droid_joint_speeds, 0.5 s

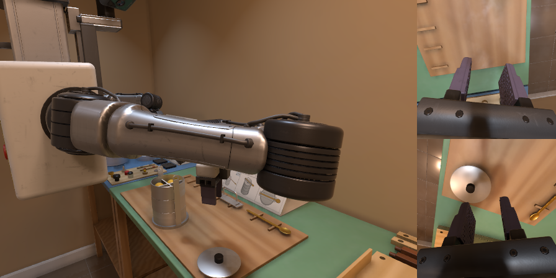R joints 80 60 -92 141 79 -87 -44, 329 -226 1035, 0 0 -100, 82 57 0, 38. L joints 89 70 -89 128 103 -78 -51, 379 264 1100, -9 -29 -95, -95 30 0, 42. Torso joints 490. Base. Camera -31 -741 1331, 55 81 -21, 82 -57 -3

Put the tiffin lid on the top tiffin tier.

[-0.23, 0.33, -0.16, -0.26, -0.28, 0.31, -1.31, 0.59, 0.00, 0.00, 0.00, 0.00, 0.00, 0.00, 0.00, 0.55, 0.000, 0.000, 0.000, 0.000]
